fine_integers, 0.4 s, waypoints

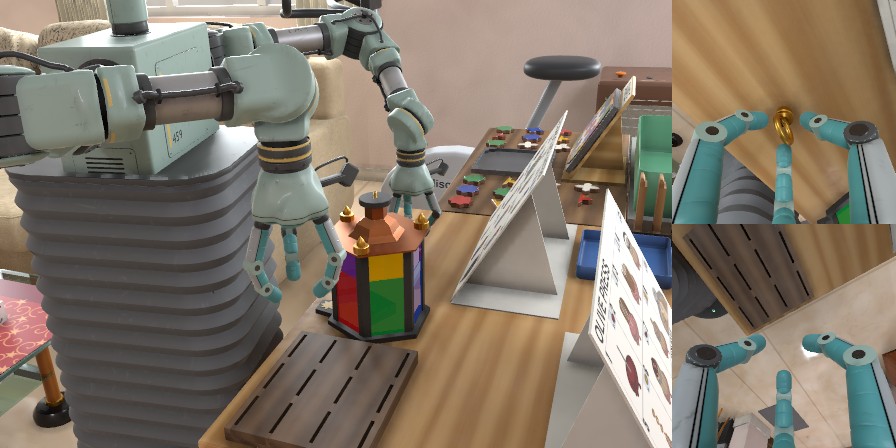R 416 -380 1020, 0 0 -100, 39 -92 0, 44, tips 0 -30 147, 26 15 147, -26 15 147. L 458 271 805, 0 0 -100, 98 -19 0, 38, tips 0 27 146, 24 -14 146, -23 -13 147. Base. Camera 664 -1075 1412, -25 88 -40, 97 24 -6
41590,-38024,101974,30784,6198,-40,4440,0,-3016,14666,2624,1531,14676,-2603,1503,14670,45830,27093,80489,-24254,-19923,-34,3840,0,2744,14649,2368,-1370,14637,-2324,-1336,14670,0,0,0

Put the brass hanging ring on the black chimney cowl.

41588,-38007,101999,30771,6194,-41,4454,0,-2949,14671,2610,1532,14681,-2579,1518,14663,45860,27128,77224,-24359,-19844,-54,3881,0,2766,14655,2332,-1375,14669,-2357,-1346,14680,-57,-16,2
